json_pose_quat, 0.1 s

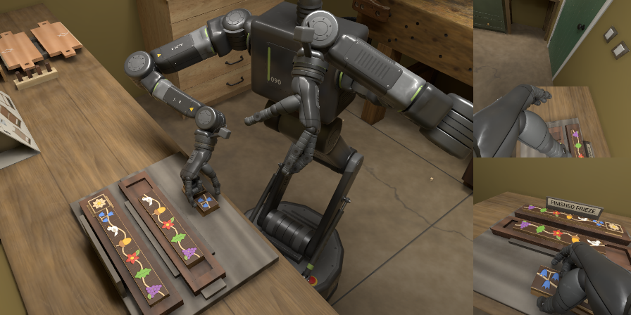R 399 -45 58, 12 48 -87, 97 -25 0, 43, tips 15 6 124, 15 85 125, 6 44 74, -10 40 66, -22 39 59. L 453 205 437, 68 -42 -60, -18 -89 42, 96, tips 15 12 123, 21 -106 124, 4 -106 125, -13 -107 122, -28 -104 102. Base. Camera 918 525 942, -55 -47 -69, -64 77 -2
{"right": {"position": [0.399, -0.045, 0.058], "rotation": [0.159, -0.763, -0.592, -0.204], "gripper": 0.043, "thumb": [0.015, 0.006, 0.124], "index": [0.015, 0.085, 0.125], "middle": [0.006, 0.044, 0.074], "ring": [-0.010, 0.040, 0.066], "little": [-0.022, 0.039, 0.059]}, "left": {"position": [0.453, 0.205, 0.437], "rotation": [0.236, 0.895, -0.001, 0.378], "gripper": 0.096, "thumb": [0.015, 0.012, 0.123], "index": [0.021, -0.106, 0.124], "middle": [0.004, -0.106, 0.125], "ring": [-0.013, -0.107, 0.122], "little": [-0.028, -0.104, 0.102]}, "base": [0.000, 0.000, 0.000]}

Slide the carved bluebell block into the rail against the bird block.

{"right": {"position": [0.399, -0.046, 0.050], "gripper": 0.039, "thumb": [0.015, 0.010, 0.124], "index": [0.015, 0.083, 0.125], "little": [-0.020, 0.039, 0.059]}}
